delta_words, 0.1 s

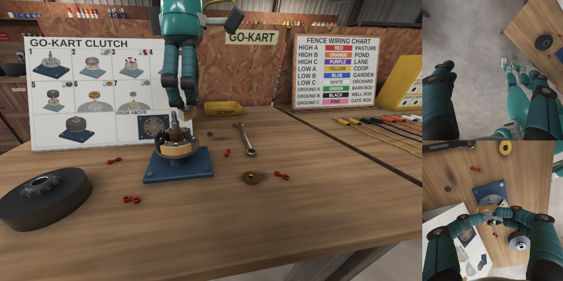R -39 70 257, 0 100 0, -6 0 -100, 24, tips 0 -23 130, 12 12 128, -12 25 133. L -490 -215 -111, 0 100 1, 70 0 72, 126, tips 0 75 145, 12 -74 147, -12 -74 147. Base. Head -46 30. Camera 211, 0 50 87, 100 0 0

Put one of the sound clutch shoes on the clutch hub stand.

R right 3 down 32 away 6 ccw 16 close 15t500509495i500500500m500484493 L right 0
